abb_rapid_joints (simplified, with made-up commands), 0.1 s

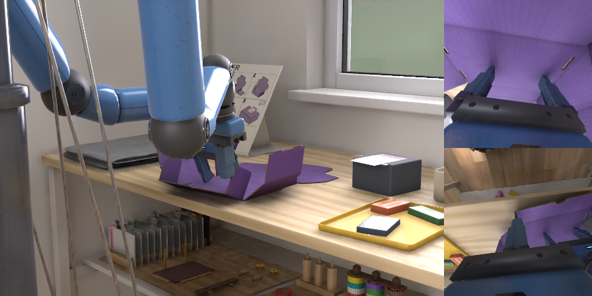R joints -20 4 105 -4 -101 33, 468 -92 847, 17 -1 -98, 24 97 3, 0. L joints -22 23 67 -4 -67 10, 616 8 789, 38 -9 -92, 23 97 0, 93. Torso joints 689. Base. Camera -773 -809 1166, 85 50 -18, 50 -86 -1
T_ROB_R: MoveAbsJ [-19.8,4.3,105.2,-4.1,-100.6,32.7], v10, fine, tool0;
T_ROB_R: g_MoveTo 0.0;
T_ROB_L: MoveAbsJ [-22.5,22.9,66.6,-3.7,-67.0,9.7], v10, fine, tool0;
T_ROB_L: g_MoveTo 93.3;
Set_torso [689.0];
Set_base [0.0,0.0,0.0];

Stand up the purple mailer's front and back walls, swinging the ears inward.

T_ROB_R: MoveAbsJ [-16.4,10.4,98.2,-1.4,-103.1,29.8], v300, fine, tool0;
T_ROB_L: MoveAbsJ [-22.3,23.5,63.6,-3.5,-65.8,9.4], v150, fine, tool0;
T_ROB_L: g_MoveTo 93.5;
Set_torso [688.0];
